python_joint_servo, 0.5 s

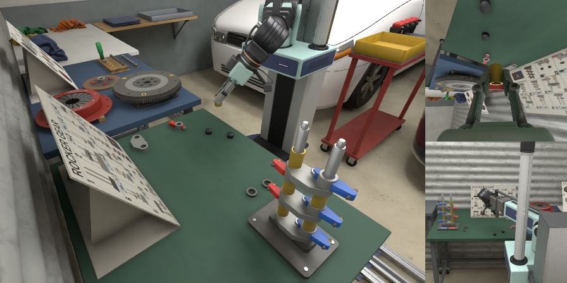R joints -36 94 53 53 -36 -90 83, 595 234 927, 39 -44 -81, 74 67 -1, 24. Torso joints 586. Camera 1031 759 1264, -49 -63 -60, -78 62 -2
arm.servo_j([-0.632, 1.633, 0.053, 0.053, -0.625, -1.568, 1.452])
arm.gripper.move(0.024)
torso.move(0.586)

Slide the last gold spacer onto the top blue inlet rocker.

arm.servo_j([-0.746, 1.734, 0.085, 0.085, -0.593, -1.517, 1.208])
arm.gripper.move(0.000)
